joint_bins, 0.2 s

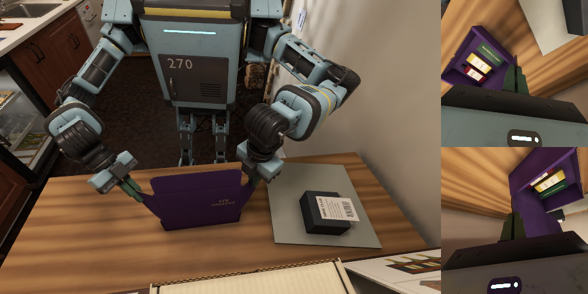R joints 65 28 -51 86 72 -68 -26, 571 -80 994, 28 59 -76, -92 39 -3, 3. L joints 89 41 -77 93 79 -95 7, 509 232 1017, 4 1 -100, 69 72 4, 3. Torso joints 504. Base. Camera 819 153 1495, -67 -4 -74, -8 100 2

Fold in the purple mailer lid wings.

118 132 124 159 84 134 195 9 125 128 131 137 124 126 176 9 128 128 128 128
